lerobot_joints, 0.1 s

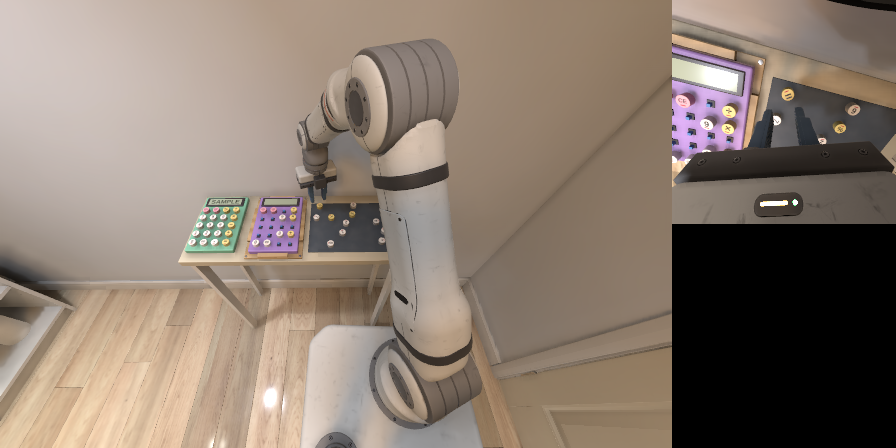R joints -25 29 102 1 48 3, 543 229 70, 1 1 -100, 37 -93 -1, 28. Torso joints 404. Camera -1 152 628, 62 2 -79, 3 -100 0
{"j1.pos": -25.1, "j2.pos": 28.8, "j3.pos": 102.0, "j4.pos": 0.7, "j5.pos": 48.4, "j6.pos": 2.8, "grip.pos": 26, "t1.pos": 403.8}

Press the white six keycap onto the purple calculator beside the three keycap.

{"j1.pos": -18.3, "j2.pos": 27.9, "j3.pos": 104.4, "j4.pos": 0.2, "j5.pos": 47.6, "j6.pos": 7.2, "grip.pos": 26, "t1.pos": 403.8}
